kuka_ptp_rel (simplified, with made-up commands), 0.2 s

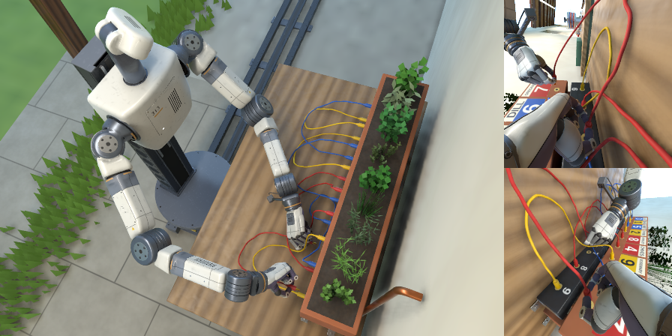R joints 60 34 -36 60 81 -65 -114, 762 -286 134, 75 -3 -66, -14 97 -21, 3, tips 17 33 107, 18 57 108, 6 45 63, -10 43 56, -22 42 51. L joints 50 1 -55 59 36 -25 -48, 730 -111 31, 75 -4 -66, -13 97 -21, 3, tips 17 -33 107, 18 -58 109, 6 -45 63, -10 -43 56, -22 -42 51. Torso joints 660. Base. Camera 863 -447 1422, -30 32 -90, 86 51 -10

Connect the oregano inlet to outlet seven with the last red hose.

R: GRIP(0.0)
L: PTP_REL {A1 0.13, A2 -0.15, A3 -0.06, A4 -0.36, A5 0.17, A6 0.15, A7 -0.15}
L: GRIP(0.5)
